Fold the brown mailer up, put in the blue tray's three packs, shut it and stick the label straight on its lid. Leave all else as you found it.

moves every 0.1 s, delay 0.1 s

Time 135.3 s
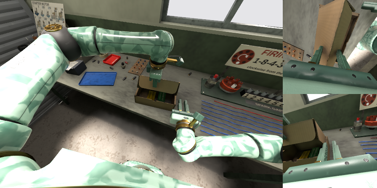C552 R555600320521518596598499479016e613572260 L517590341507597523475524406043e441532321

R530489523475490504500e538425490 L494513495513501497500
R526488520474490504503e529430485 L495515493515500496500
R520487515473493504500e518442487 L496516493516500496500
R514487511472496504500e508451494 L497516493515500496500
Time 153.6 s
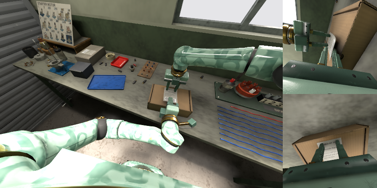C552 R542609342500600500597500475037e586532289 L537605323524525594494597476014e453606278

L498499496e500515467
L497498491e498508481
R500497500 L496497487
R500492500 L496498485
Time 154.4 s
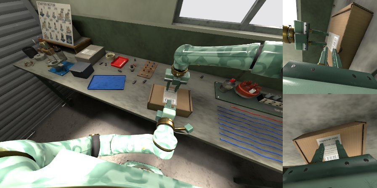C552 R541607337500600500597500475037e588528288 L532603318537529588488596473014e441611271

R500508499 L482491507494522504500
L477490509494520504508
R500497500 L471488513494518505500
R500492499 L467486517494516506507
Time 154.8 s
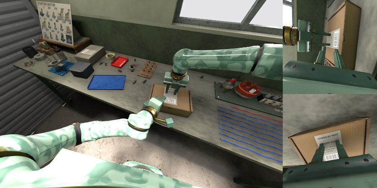C552 R541609337500600500597500475037e588529288 L523599321559539570474592470025e420601285

R498492492 L463484519494514507500
R496497482 L462484519494514507508
R496503483 L461484519494514507500
R498509492 L461484519494514507500
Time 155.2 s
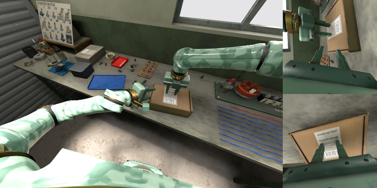C552 R540607332500600500597500475037e590526287 L507593329568551552458586470040e398580294

R500509498 L472488514496510505500
L488494507
R500498499
R500492499
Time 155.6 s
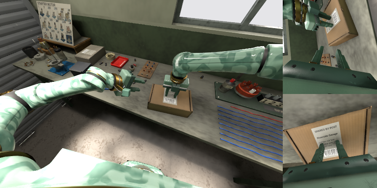C552 R539609331500600500597500475037e590527287 L498589334571557542451582471040e390570295

R498491492
R495496482
R496504483
R498509492
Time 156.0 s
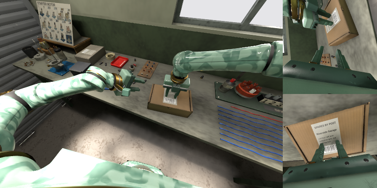C552 R538607326501600500597500475037e592525286 L498589334570557542451582471040e390570295

R499508498
L500500500
R500498500
R500493499
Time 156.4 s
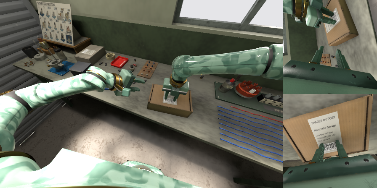C552 R538609325500600500597500475037e591526286 L498589334570557542450582471040e390570295

R498492492
R495496481
R496503482
R498509491
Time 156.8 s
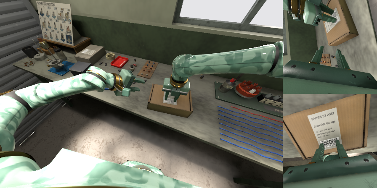C552 R537607321500600500597500475037e593524285 L498589334570557542450582471040e390570295

R499509498
hold
hold
R501483499
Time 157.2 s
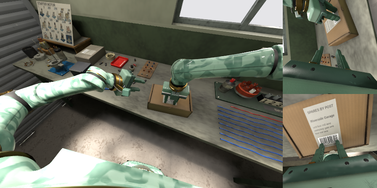C552 R536610320500600500597500475037e593525286 L498589334570557542450582471040e390570295

R504464499500499500507
R514457496
R524462492499500500510
R531466491
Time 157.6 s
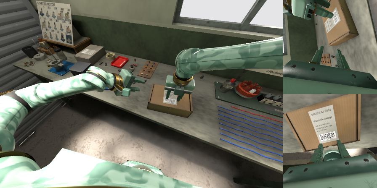C552 R541596318500600501597500476052e599515279 L498589334571557542451582471040e390570295

R534468491499500500508
R535468491500500500500
R533470491
R521481494
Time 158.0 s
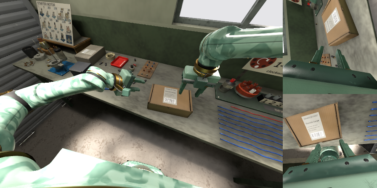C552 R555582315500600501597500475060e609509268 L498589334570557542451582471040e390570295

R508493498
hold
hold
hold
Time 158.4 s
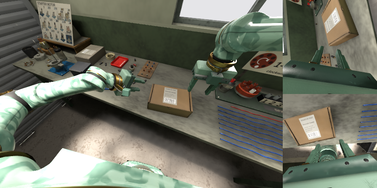C552 R558579314500600500597500476060e610509266 L498589334570557542450582471040e390570295

hold
hold
hold
hold
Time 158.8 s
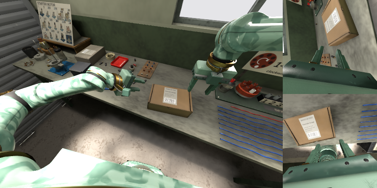C552 R558579314500600500597500475060e610509266 L498589334570557542450582471040e390570295

hold
hold
hold
hold
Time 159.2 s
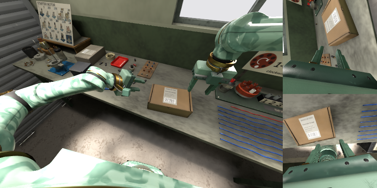C552 R558579314500600500597500475060e610509266 L498589334570557542450582471040e390570295

hold
hold
hold
hold
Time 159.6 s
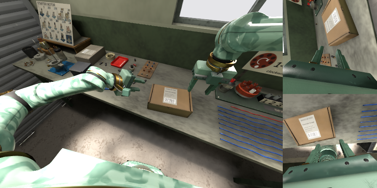C552 R558579314500600500597500475060e610509266 L498589334570557542450582471040e390570295

done
